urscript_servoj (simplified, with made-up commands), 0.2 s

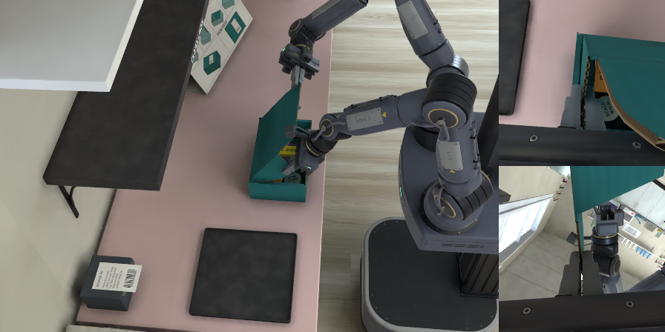R joints 12 34 -1 94 67 87 15, 488 -104 246, 2 100 0, -82 2 -57, 2. L joints -47 24 -31 116 -46 22 55, 500 110 138, 57 -1 -82, -1 -100 1, 2. Torso joints 485. Base. Camera 396 1091 1412, 13 -61 -78, -99 -11 -7
right: servoj([0.2176, 0.5853, -0.0219, 1.6458, 1.1780, 1.5268, 0.2589])
right: rq_move(251)
left: servoj([-0.8272, 0.4155, -0.5380, 2.0182, -0.8049, 0.3804, 0.9591])
left: rq_move(250)
set_torso([0.485])
set_base([0.000, 0.000, 0.0000])

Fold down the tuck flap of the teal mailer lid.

right: servoj([0.2169, 0.5855, -0.0223, 1.6438, 1.1750, 1.5283, 0.2617])
right: rq_move(255)
left: servoj([-0.8246, 0.4152, -0.5379, 2.0182, -0.8045, 0.3725, 0.9603])
left: rq_move(204)
set_base([0.000, 0.000, -0.0002])
